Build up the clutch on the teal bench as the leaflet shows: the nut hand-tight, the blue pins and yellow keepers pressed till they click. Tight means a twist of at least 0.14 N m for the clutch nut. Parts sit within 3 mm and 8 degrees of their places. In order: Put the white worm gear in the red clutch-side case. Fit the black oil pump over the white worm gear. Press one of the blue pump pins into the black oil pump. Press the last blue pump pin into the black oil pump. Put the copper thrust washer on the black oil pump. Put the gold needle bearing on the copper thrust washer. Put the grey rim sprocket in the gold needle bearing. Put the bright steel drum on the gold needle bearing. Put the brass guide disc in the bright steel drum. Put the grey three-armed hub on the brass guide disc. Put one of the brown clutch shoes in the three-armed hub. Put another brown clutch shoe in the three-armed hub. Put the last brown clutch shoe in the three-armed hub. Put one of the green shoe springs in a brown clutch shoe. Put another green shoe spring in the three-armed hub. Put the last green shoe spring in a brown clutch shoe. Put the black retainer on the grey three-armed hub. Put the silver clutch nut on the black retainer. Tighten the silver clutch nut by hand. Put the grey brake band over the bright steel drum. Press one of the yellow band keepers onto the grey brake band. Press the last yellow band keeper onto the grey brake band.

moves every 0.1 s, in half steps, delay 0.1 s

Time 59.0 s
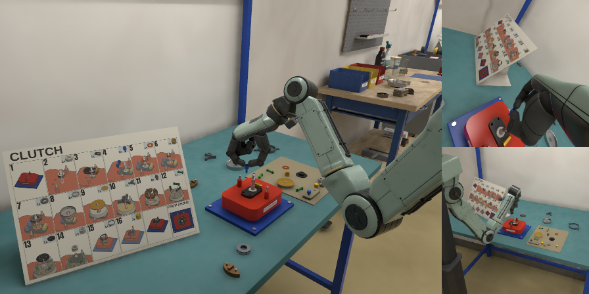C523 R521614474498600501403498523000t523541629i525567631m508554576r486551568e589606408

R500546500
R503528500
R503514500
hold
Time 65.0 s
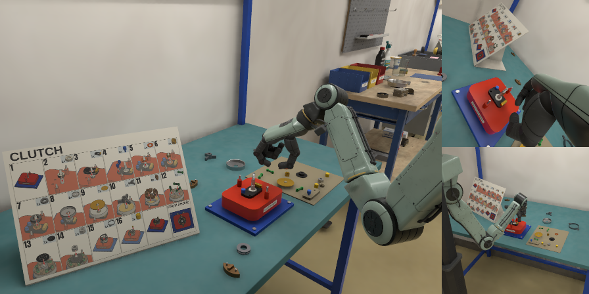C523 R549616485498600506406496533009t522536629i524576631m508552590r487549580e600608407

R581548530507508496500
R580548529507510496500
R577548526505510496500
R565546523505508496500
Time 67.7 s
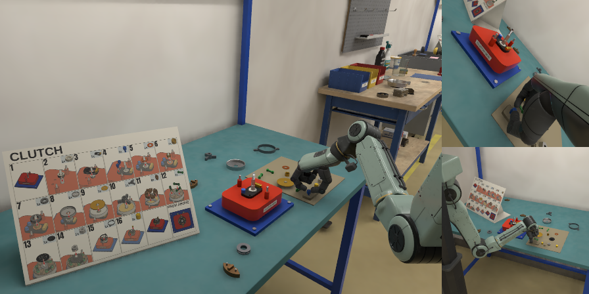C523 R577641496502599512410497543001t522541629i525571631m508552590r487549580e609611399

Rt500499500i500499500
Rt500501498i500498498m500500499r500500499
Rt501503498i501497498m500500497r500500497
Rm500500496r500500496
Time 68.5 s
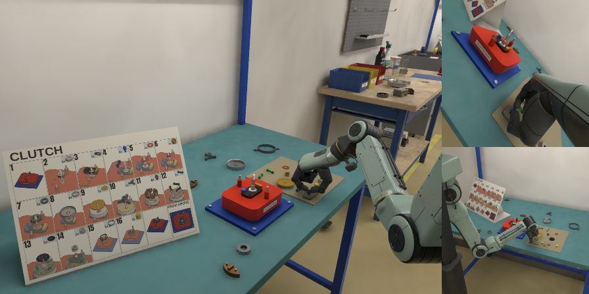C523 R577641496502599512410497543000t522541629i525567631m508553584r487549575e609611399

Rt501507497m500500496r500501497
R500496500
R500488500m500500497r500501497
R500476500m500501497r500501497
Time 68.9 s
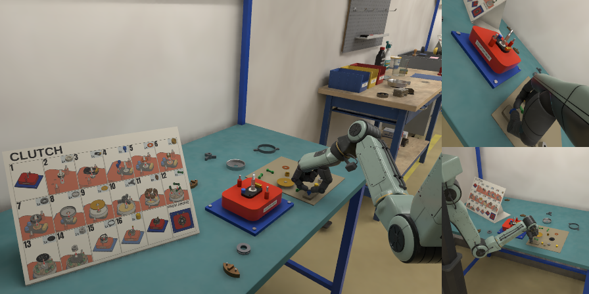C523 R577640496502599512410497543000t522542629i525567631m508553580r487550571e609611399

R500468500
R500462487m500501498r500501498
R500452466500498500500
R499454438500496500500
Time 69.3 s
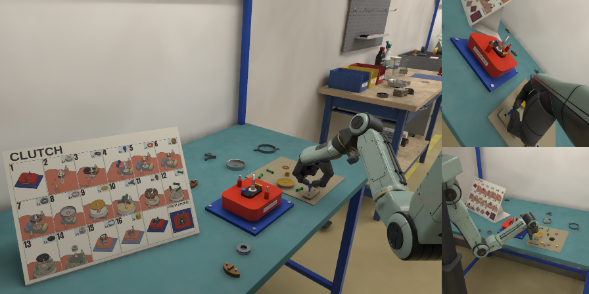C523 R577632493502599512410497543000t522542629i525567631m508554576r487551568e609611399

R497466410498494501500
R492478396497490500500
R485482394499488498500
R471482399499484498500
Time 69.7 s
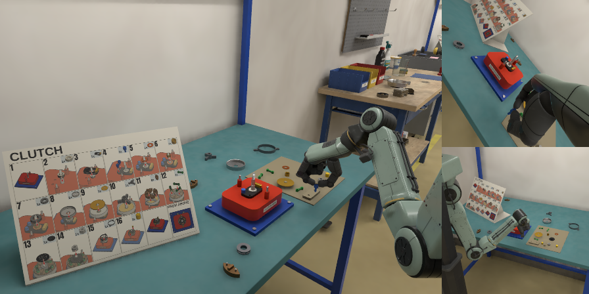C523 R576625474502599513407496538000t522542629i525567631m508554576r487551568e609614384

R456484403497476500500
R441484422497470500500
R427482449497464500500
R418482478496462501500
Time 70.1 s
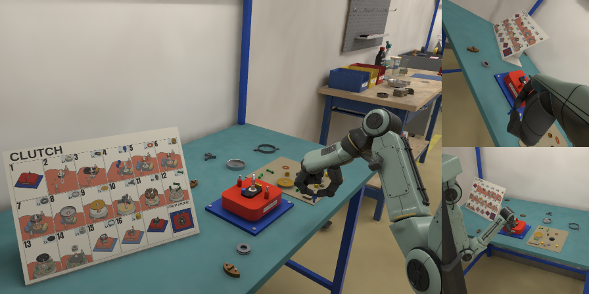C523 R565621454500599514402497519000t522542629i525567631m508554576r487551568e608615379

R413482503497462503500
R410482524498460501500
R409482538498460501500
R410482548498462501500
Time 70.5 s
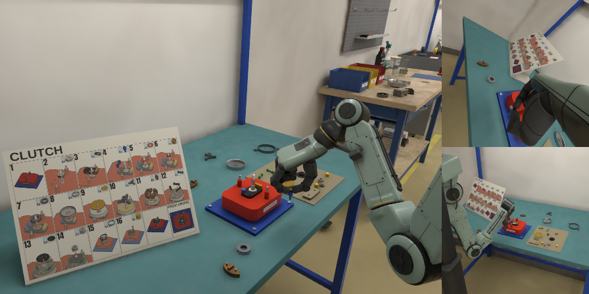C523 R549617455497599512400498494000t522542629i525567631m508554576r487551568e603613391

R413482559500466503500
R425496557500470503500
R443518544500476503500
R465532527501486502500
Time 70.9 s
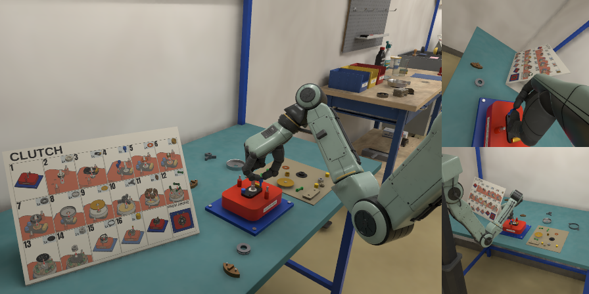C523 R528615467494599510406498465000t522542629i525567631m508554576r487551568e590604413

R486534512
R497528503
R500518500
R500510500
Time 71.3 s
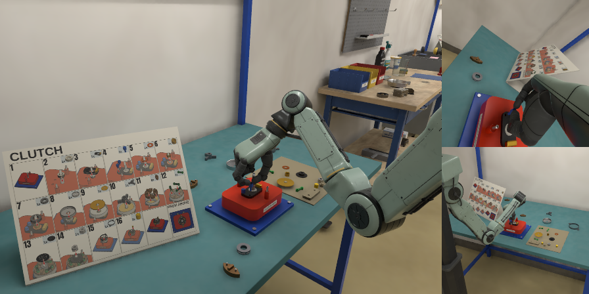C523 R525621470493599510408497462000t522542629i525567631m508554576r487551568e589604412

hold
hold
hold
R500500500
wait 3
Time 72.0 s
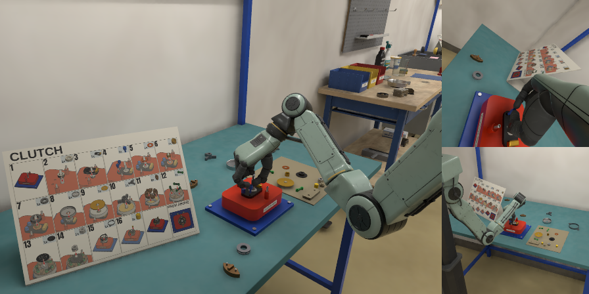C523 R525623470493599510408497462000t522542629i525567631m508554576r487551568e590605411

R499508498
R499516498498500501500
R500520500
R500518500
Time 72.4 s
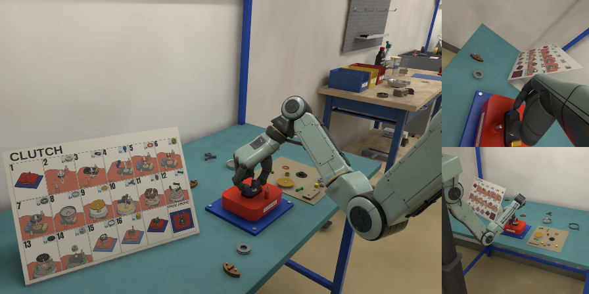C523 R525626470492599509408496462000t522542629i525567631m508554576r487551568e590605411

hold
hold
R500504500
hold
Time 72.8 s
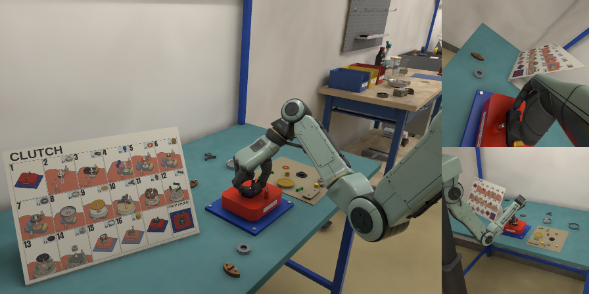C523 R525627470492599509408496462000t522542629i525567631m508554576r487551568e590605410

Rt501508497i501493497
R500510500t501509496i501492496
R500518500t501510496i501491496
R502522499
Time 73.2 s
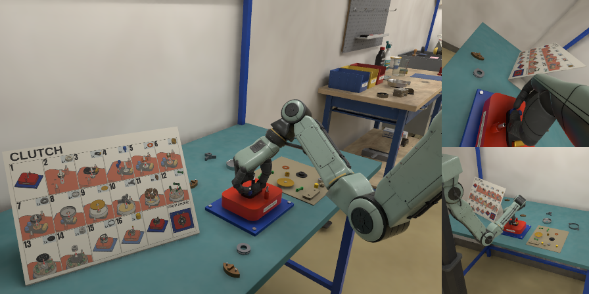C523 R525628470492599510408496462000t522542629i525567631m508554576r487551568e590605410

R502526499
R500524500
R500518500
R500512500
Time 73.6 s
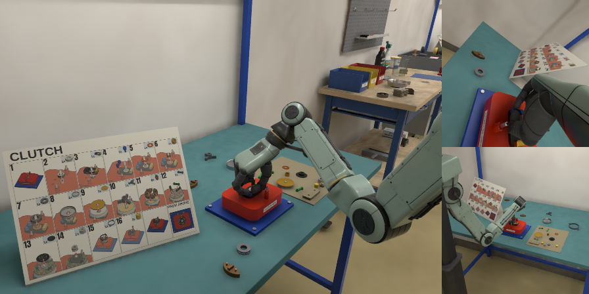C523 R525629470492599510408496462000t522542628i525567630m508554576r487551568e591606409

R500504500
R500500500
R500496500
R500494500
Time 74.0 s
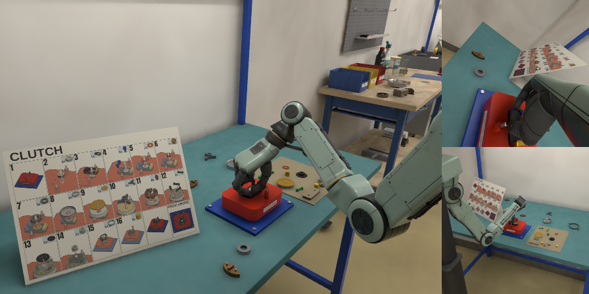C523 R525628470492599509408497462000t522542629i524567631m508554576r487551568e591606410

R500496500
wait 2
Rt501505497i501495497
Rt500499500i500499500
Ri500501500
Rt500499500
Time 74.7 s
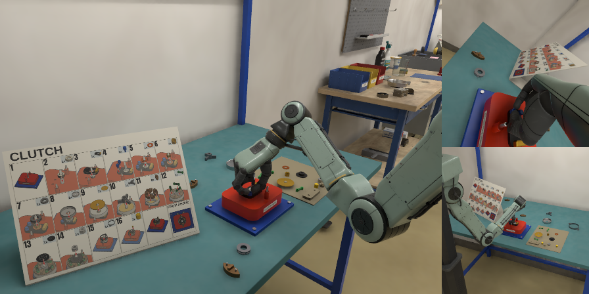C523 R525628470492599510408496462000t522541630i524567632m508554576r487551568e591605410

Rt500498500i500502500
Rt500496499i499506499m500499506r500498505
Rt500496499i499507499m500500507r500497508
Rt500498499m500500507r500497508
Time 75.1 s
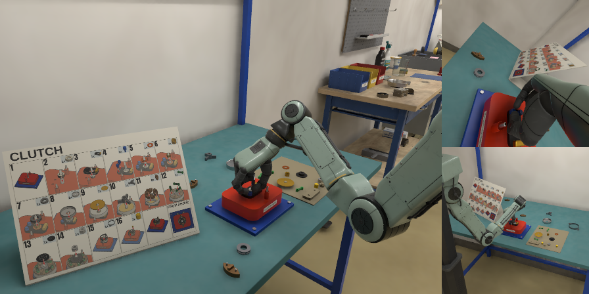C523 R525628470492599510408496462004t522539629i524571631m508553579r487550570e591605410

Rm500500507r500499507
Rm500500503
Rm500500503
Rm500500502
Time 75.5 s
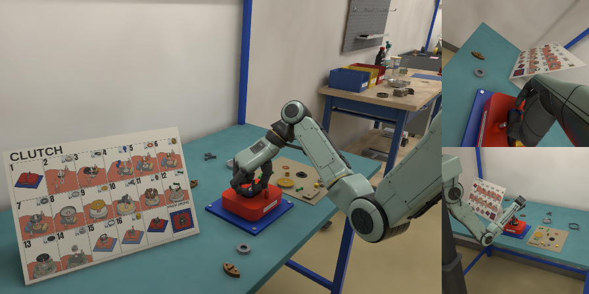C523 R525628470492599509408497462007t522538628i524575631m508553586r487548578e591605410

Rr500500501
Rm500500502
Rm500500502
R500494500
R500484500
R500466500
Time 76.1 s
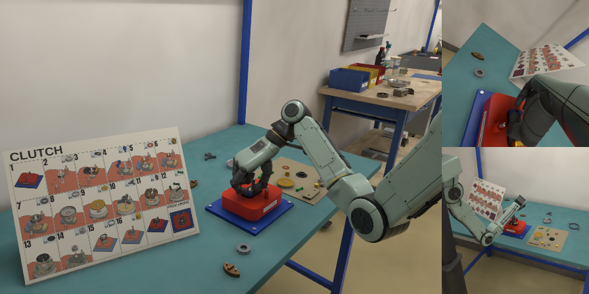C523 R525626470492599509408497462007t522537628i524575631m508553589r487548580e590605410

R500446500
R502434506499504498500t500496501i499504500
R507430515499512498500t500493500i499507499
R514444525497522500500t500491502i499508500
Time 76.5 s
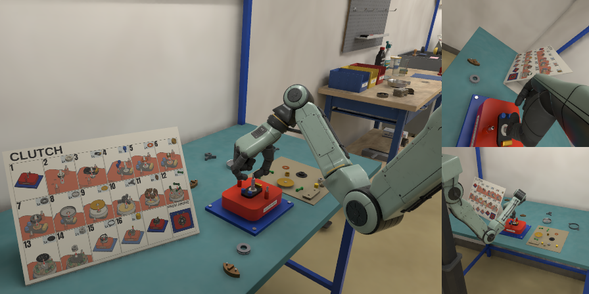C523 R526613471493599510406497466013t522534629i523579631m508553590r487548580e588602416

R517470533496530498500t500494501
R520488538496536498500t501497500
R522494541497538500500t500499499i500501500
R524502540497536500500t500500499
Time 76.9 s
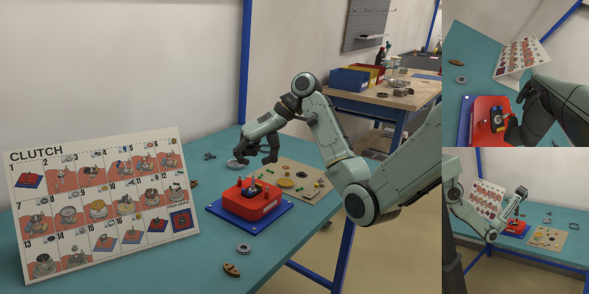C523 R530608478496600508401497488021t522528629i522584631m508553590r487548580e589601418

R523512539497536500500
R521516540497538500500
R521518540500538500500
R522518541500536500500
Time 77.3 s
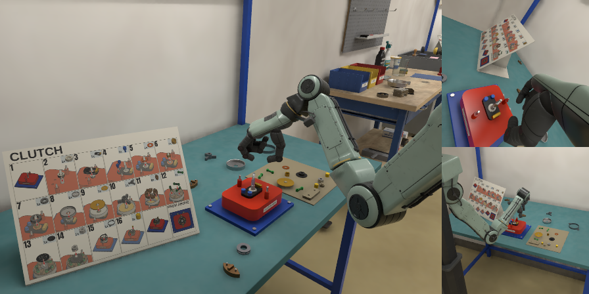C523 R535611487498600506402497517021t522529629i523584631m508553590r487548580e592602417

R524518540498536501500
R523516539498538501500
R523516539498538501500
R521518540498536501500
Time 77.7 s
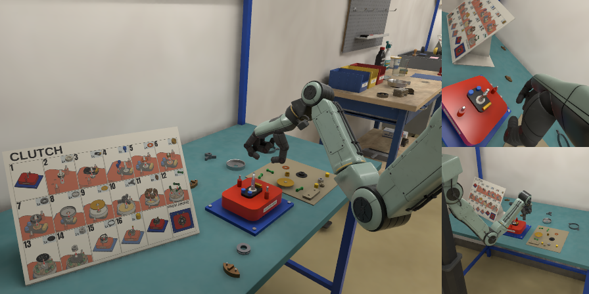C523 R540615497498600504412497548021t522529629i523584631m508553590r487548580e594603416

R522518541498536501500
R524518540498538501500
R524516540500538500500
R523518539500536500500
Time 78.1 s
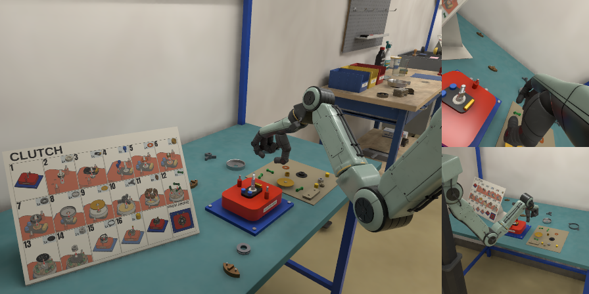C523 R546619507498600502430497571021t522529629i523584631m508553590r487548580e595604416

R521518540500536503500
R521516540500538503500
R523516539500538503500
R523516539500536503500
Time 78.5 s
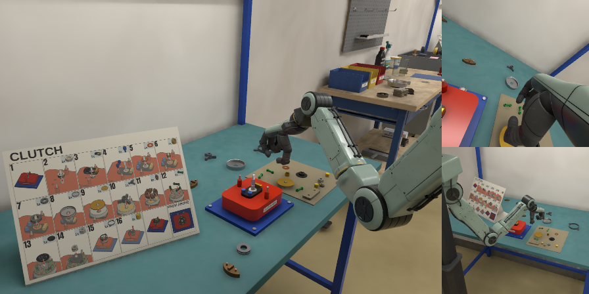C523 R551623516496600501453497588021t522529629i523584631m508553590r487548580e595603417

R523518539500536500500
R521518540501538502500
R521518540501538502500
R523516539501536502500
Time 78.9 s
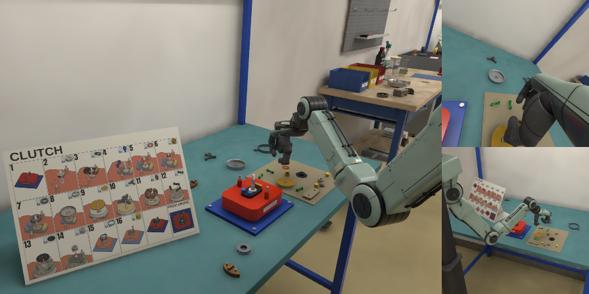C523 R556627525495600501480498598021t522529629i523584631m508553590r487548580e594602419

R523516539500536503500
R523516539500538503500
R521518540501538502500
R521518540501536502500
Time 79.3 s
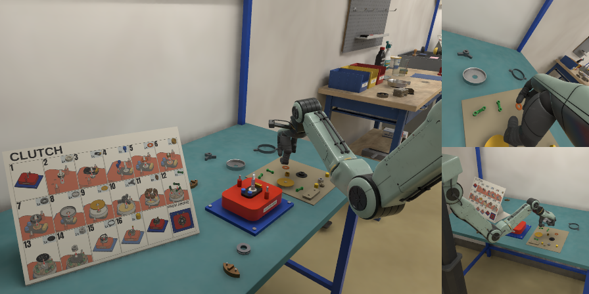C523 R561631534493600503509498600021t522528629i523584631m508553590r487548580e592599423

R523518539503536503500
R523516539504538502500
R521516537501538502500
R518520537501534502500
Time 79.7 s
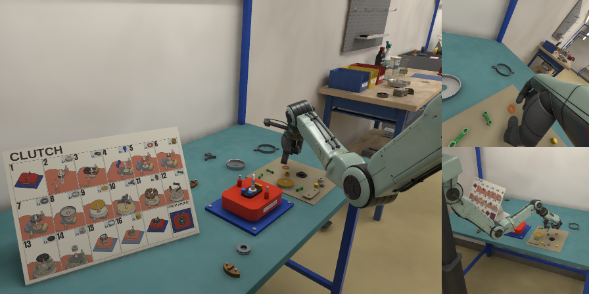C523 R565634542492600505533498594021t522528629i523584631m508553590r487548580e591596428

R517532533503530500500
R513536521503522500500
R505532509503512500500
R501522502
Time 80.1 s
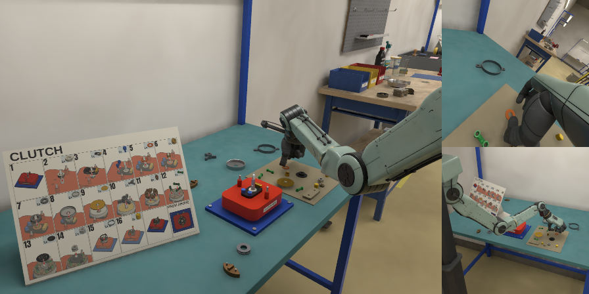C523 R569641548492599508552497586021t522528629i523584631m508553590r487548580e589591433

R500508500
hold
hold
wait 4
R502510499497500500500
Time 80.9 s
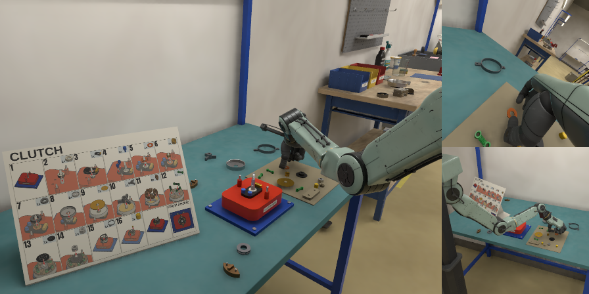C523 R569643548492599509552497585021t522528629i523584631m508553590r487548580e589591433

R503518500
R503518500
R500514500
R500510500
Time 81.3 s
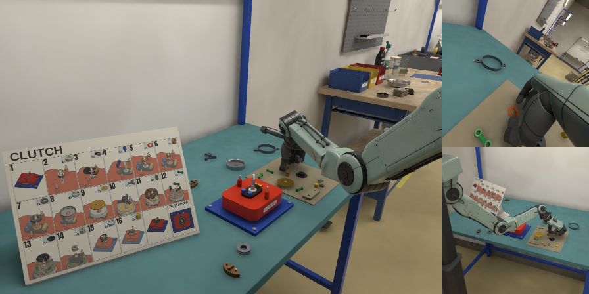C523 R569646548492599507552498585021t522528629i523584631m508553590r487548580e589591434

hold
hold
Rt500501501i500498500
Rt500505500i500495500
hold
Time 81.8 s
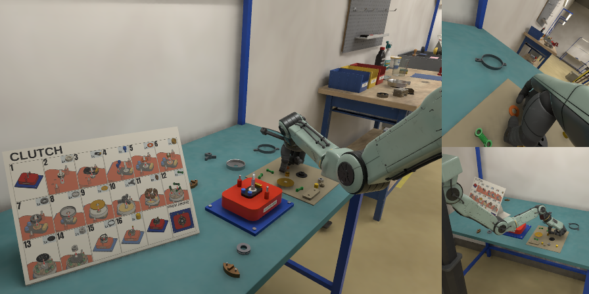C523 R569647548492599508552498585021t522529628i523584631m508553590r487548580e589591434

Ri500495500
Ri501495500
Ri500495500
Rt500502501i500495500
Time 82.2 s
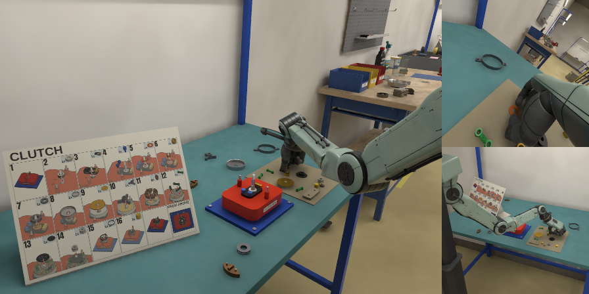C523 R569647548492599508552498585013t522533628i523578631m508553590r487548580e589591434

Rt500503501i500495500
Rt500501501i500499500
Rt500501499i500498498m500500499r500500499
Rt501503498i501496497m500499496r500500496
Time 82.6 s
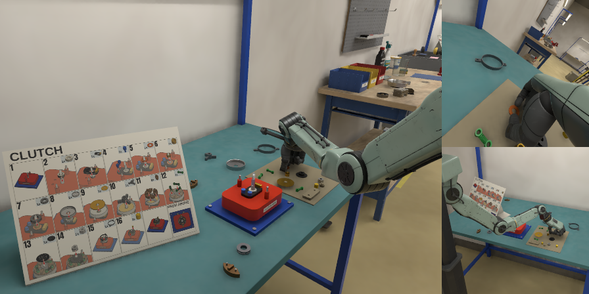C523 R569646548492599508552498585010t522534629i524575631m508553589r487548580e589591434

hold
Rt500503499i501495498m500500496r500500496
Rm500500496r500500497
Rm500500496r500500497
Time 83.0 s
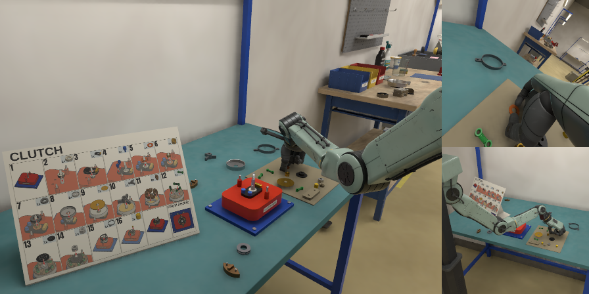C523 R569647548492599508552498585010t523535628i524575631m508552584r487548575e589591434

R499500498m500500496r500501497
R499484498
R499466496m500501497r500501497
R489448481500494500500
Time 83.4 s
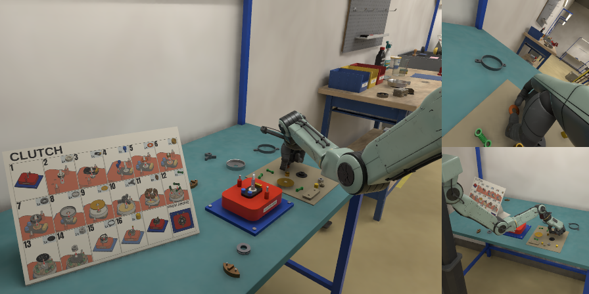C523 R569644548492599508552498585010t523535629i524575631m508552580r487549572e589591434

R477440461500486500500
R466446439500480500500m500500499r500502499
R455456423500474500500
R450462414500470500500
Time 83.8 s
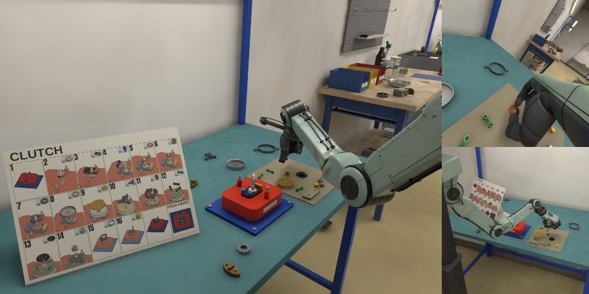C523 R562631535491599508539497592010t523535629i524575631m508553578r487551569e589598424

R449462412497468500500
R447462411497468500500
R449462412497470500500
R450462411497470500500
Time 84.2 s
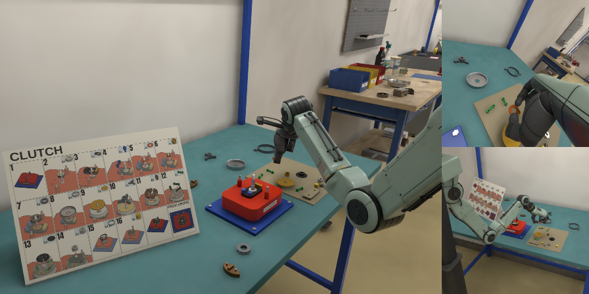C523 R551622516490599506517496598010t523535629i524575631m508553578r487551569e590604412

R447462411498468501500
R447464411498468501500
R449462412497468500500
R449464412497468500500
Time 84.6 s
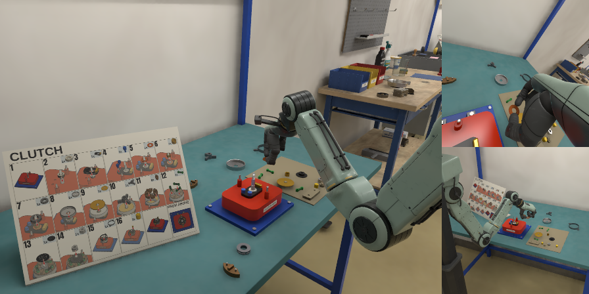C523 R541615498489599504496496600010t523535629i524575631m508553578r487551569e590607405

R450468417497470500500
R457488429497476500500
R466508445496480501500
R480522464496486501500
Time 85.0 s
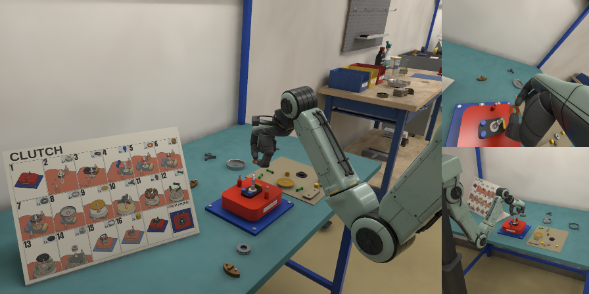C523 R530611480489599501474497597010t523535629i524575631m508553578r487551569e589609398

R493524485498494501500
R497516497
hold
hold
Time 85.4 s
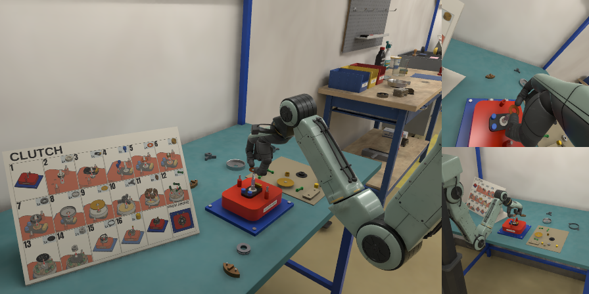C523 R529614478488599500472497596010t523535629i524575631m508553578r487551569e591610396

hold
R500500500
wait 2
R500502497
R502504496
R502514499
R500524500
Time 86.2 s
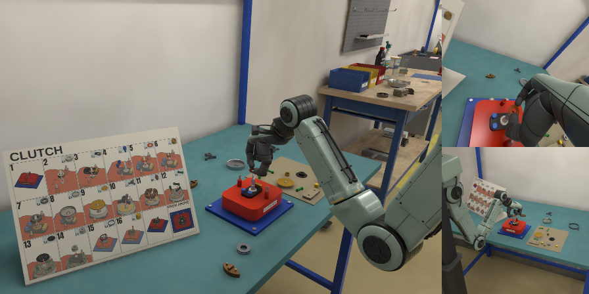C523 R529615477488599500472497596010t523535629i524575631m508553578r487551569e591611395

R500532500
R500536500
R502540499
R502540499
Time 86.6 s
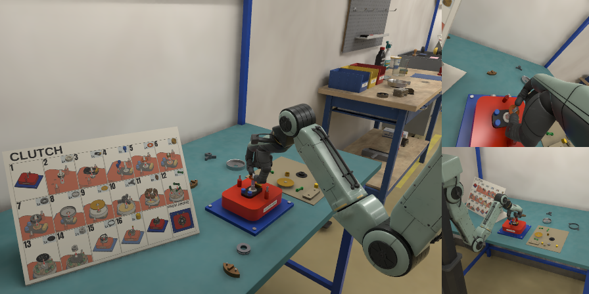C523 R530622477489599499472497596010t523535629i524575631m508553578r487551569e594612391

R500536500
R500530500
R500516500
hold
